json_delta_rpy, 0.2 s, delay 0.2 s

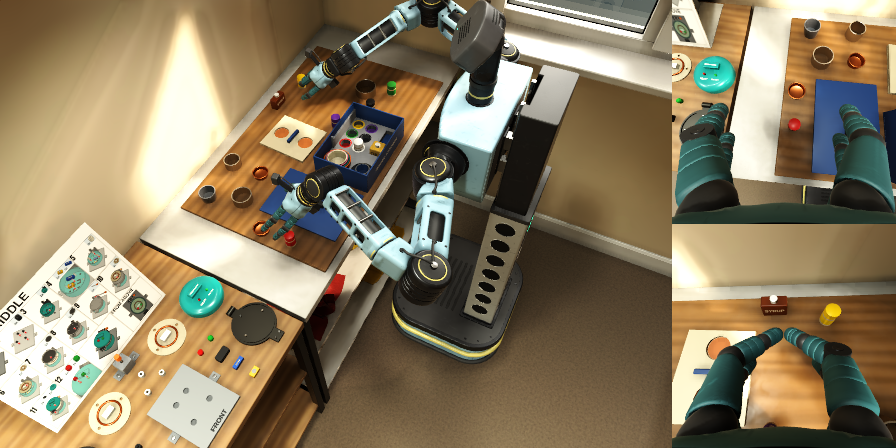R 644 -107 128, 70 -2 -71, -3 -100 0, 0, tips 19 -8 131, 19 8 131, -19 41 132, -19 -41 131. L 403 417 211, 61 5 -79, 9 -100 0, 112, tips 19 66 131, 19 -66 131, -19 -66 131, -19 66 131. Base. Camera -178 1031 1316, 32 -47 -82, -88 -47 -7

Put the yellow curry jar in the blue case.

{"right": {"position": {"x": 30.7, "y": -29.4, "z": -4.5}, "rotation": {"roll": -0.2, "pitch": 0.0, "yaw": -7.5}}}
